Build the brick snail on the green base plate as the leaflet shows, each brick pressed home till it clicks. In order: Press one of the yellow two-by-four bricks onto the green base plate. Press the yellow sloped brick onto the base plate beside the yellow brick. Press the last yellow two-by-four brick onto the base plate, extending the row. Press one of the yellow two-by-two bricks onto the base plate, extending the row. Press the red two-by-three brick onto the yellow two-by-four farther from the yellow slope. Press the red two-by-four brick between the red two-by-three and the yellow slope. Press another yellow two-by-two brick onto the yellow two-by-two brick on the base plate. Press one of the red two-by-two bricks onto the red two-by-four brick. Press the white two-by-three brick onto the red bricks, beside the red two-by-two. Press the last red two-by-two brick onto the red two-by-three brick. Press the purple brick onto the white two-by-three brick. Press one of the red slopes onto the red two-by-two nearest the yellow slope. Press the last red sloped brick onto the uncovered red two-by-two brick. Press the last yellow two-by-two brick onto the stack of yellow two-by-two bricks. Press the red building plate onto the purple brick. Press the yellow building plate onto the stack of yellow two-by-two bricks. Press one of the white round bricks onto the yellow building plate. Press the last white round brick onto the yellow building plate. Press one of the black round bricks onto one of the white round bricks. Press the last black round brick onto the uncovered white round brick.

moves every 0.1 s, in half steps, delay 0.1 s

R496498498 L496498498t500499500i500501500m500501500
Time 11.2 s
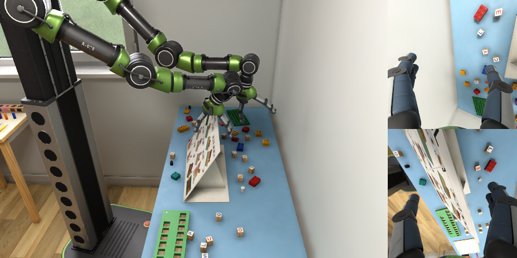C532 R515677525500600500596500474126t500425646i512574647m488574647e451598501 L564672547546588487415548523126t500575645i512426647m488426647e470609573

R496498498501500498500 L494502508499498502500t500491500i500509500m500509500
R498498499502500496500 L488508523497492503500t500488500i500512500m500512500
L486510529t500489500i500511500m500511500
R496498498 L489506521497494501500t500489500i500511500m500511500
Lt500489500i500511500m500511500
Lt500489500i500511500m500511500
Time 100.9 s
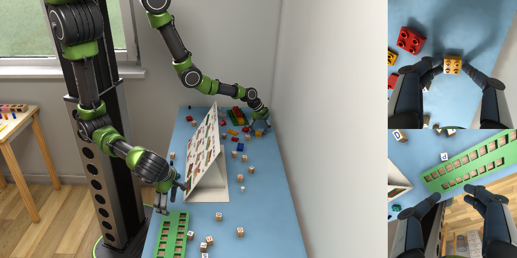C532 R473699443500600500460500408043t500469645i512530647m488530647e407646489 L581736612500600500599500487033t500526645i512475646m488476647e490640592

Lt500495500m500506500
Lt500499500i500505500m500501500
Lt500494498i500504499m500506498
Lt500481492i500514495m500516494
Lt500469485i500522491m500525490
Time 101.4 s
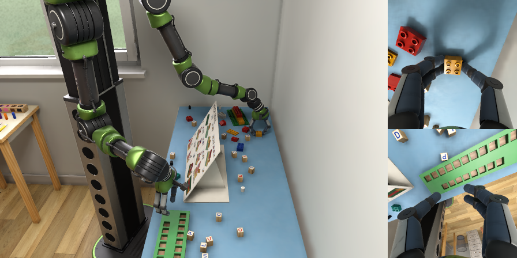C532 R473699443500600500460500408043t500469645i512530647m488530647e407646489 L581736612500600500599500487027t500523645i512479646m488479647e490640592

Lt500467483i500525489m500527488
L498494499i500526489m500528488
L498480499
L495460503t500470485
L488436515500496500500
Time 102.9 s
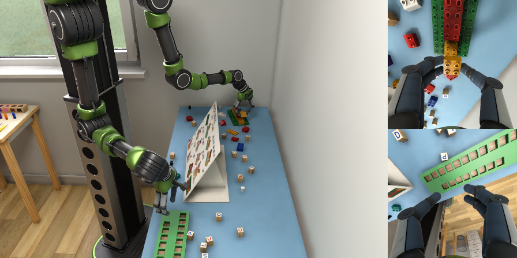C532 R473699443500600500460500408043t500469645i512530647m488530647e407646489 L562721642496600499599504513025t500521644i512479646m488479647e477644594

hold
hold
hold
hold
L498510499
L496518499499502502500
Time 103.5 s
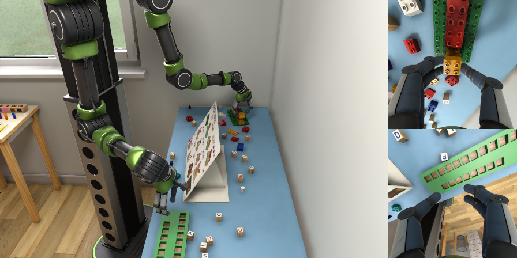C532 R473699443500600500460500408043t500469645i512530647m488530647e407646489 L561724644496600500599504514025t500521644i512479646m488479647e477644595

L496524499
L498522499
L498516499
L498510499
L498506499
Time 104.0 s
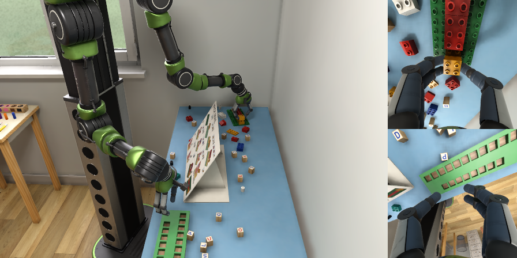C532 R474699443500600500460500408043t500469645i512530647m488530647e407646489 L561728644495600500599505513025t500521644i512479646m488479647e479643596

hold
hold
hold
L498506499499500502500
L498514499499500504500
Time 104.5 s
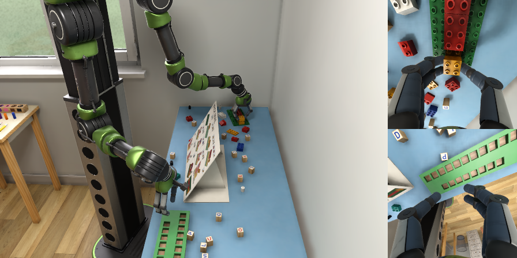C532 R473699443500600500460500408043t500469645i512530647m488530647e407646489 L561729644495600500599505513025t500521644i512479646m488479647e479643596

L498520499500500506500
L498526499500500508500t500471486i500527488m500528487
L498526499500500508500
L496526499
L494524498499500502500t500471485i500526489m500528488
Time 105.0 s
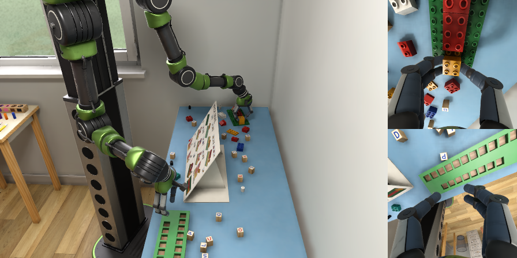C532 R473699442501600500460501408043t500469645i512530647m488530647e407646489 L562730644491600500599509513025t500520643i512478646m488478646e482642598

L494522498499500496500t500477490i500521493m500522492
L492508498500500494500t500492497i500508498m500508498
L492496498500500494500t500501500i500500501m500500501
L494492498499500496500t500503500i500499500m500499500
Lt500503500i500497500m500497500
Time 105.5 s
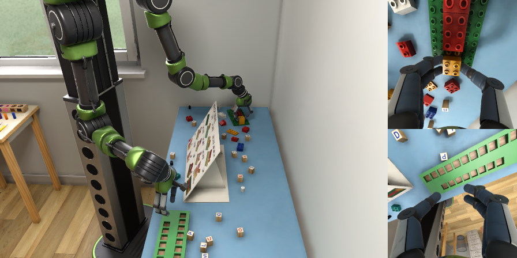C532 R474699443500600500460500408043t500469645i512530647m488530647e407646489 L561730644494600500599506513029t500522643i512476647m488476647e480643596

Lt500503501i500497500m500497500
Li500497500m500497500
L496496499t500502501m500497500
Lt500503501i500498500
L498496499t500505501i500497500m500497500
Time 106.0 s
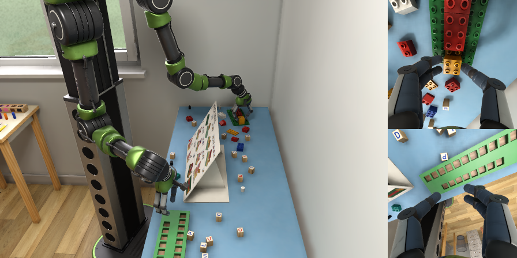C532 R473699443500600500460500408043t500469645i512530647m488530647e407646489 L561729644495600500599505513036t500525644i512473647m488472647e479643596

L498482499t500505501
L499464496501504498500t500504501
L501446480499522498500
L505442458499544498500
L508460438497570495500
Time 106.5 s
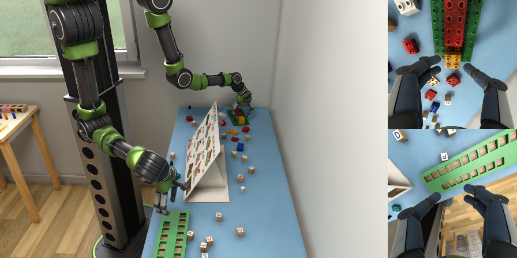C532 R474699443500600500460500408043t500469645i512530647m488530647e407646489 L562723641495600500600505503043t500530645i512470647m488470647e477644594

L511488426498586493500
L512516424498590493500
L512530431498584493500
L511532443499566496500
L508528455499548496500
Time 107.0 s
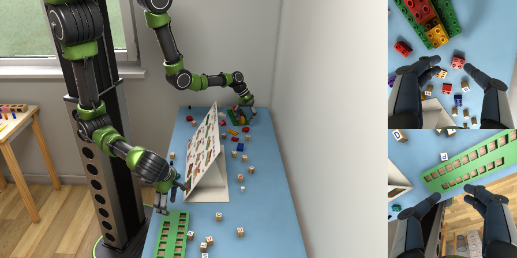C532 R474699442500600500460500408043t500469645i512530647m488530647e407646489 L564724628499600501589501454043t500531645i512470647m488470647e477644593

L506518470499530498500
hold
hold
hold
hold
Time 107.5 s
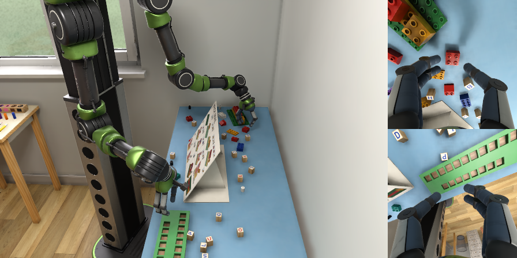C532 R473699443500600500460500408043t500469645i512530647m488530647e407646489 L565727624500600500579500439043t500531645i512470647m488470647e480643594

L498510499
L498522501
L498532501
L499536502
L500532500
L498528499t500496500i500504500m500504500
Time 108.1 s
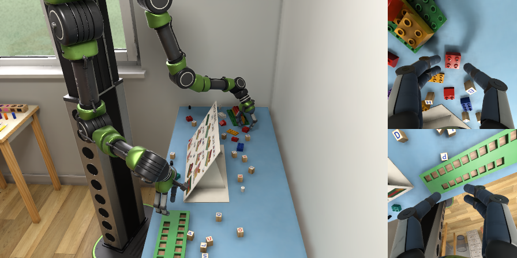C532 R473699443500600500460500408043t500469645i512530647m488530647e407646489 L565732624500600500579500439043t500531645i512470647m488470647e482642596

L498520499i500505500m500505500
L498512499t500495500i500505500m500505500
Lt500496500i500505500m500505500
L498502499t500496500i500505500m500505500
Lt500496500i500505500m500505500
